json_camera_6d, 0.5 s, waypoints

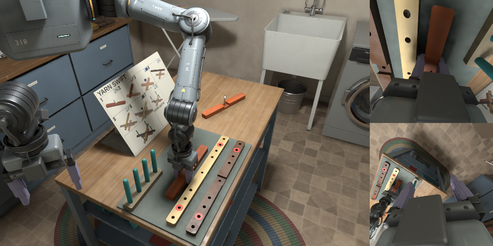R -280 140 586, 3 79 61, -94 23 -26, 94. L -5 194 1005, 3 79 61, -88 -27 40, 34. Base. Camera 789, -3 -79 -61
{"right": {"position": [-0.280, 0.140, 0.586], "rotation": [0.349, 0.561, -0.751, -0.937, 0.235, -0.260], "gripper": 0.094}, "left": {"position": [-0.005, 0.194, 1.005], "rotation": [-0.480, 0.547, -0.686, -0.877, -0.272, 0.397], "gripper": 0.034}, "base": [0.000, 0.000, 0.000]}

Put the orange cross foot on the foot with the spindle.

{"right": {"position": [-0.280, 0.140, 0.586], "rotation": [0.349, 0.561, -0.751, -0.937, 0.235, -0.260], "gripper": 0.094}, "left": {"position": [0.000, 0.155, 0.989], "rotation": [-0.450, 0.556, -0.699, -0.893, -0.253, 0.373], "gripper": 0.000}, "base": [0.000, 0.000, 0.000]}
